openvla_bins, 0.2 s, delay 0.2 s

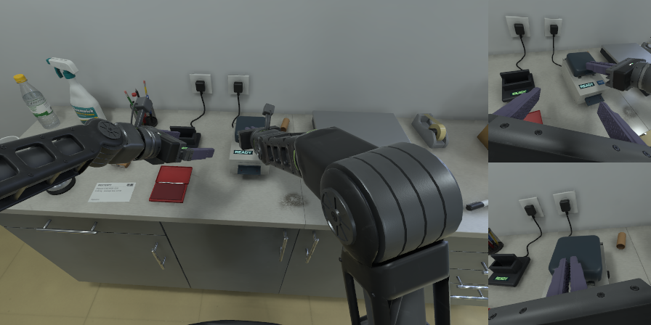R 20 -101 807, -18 -27 95, 98 -16 15, 6. L -139 -49 669, 43 -6 90, 84 40 -37, 109. Camera 646, 0 -69 -73

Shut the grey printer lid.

132 128 104 128 128 128 134 128 128 128 128 128 128 252
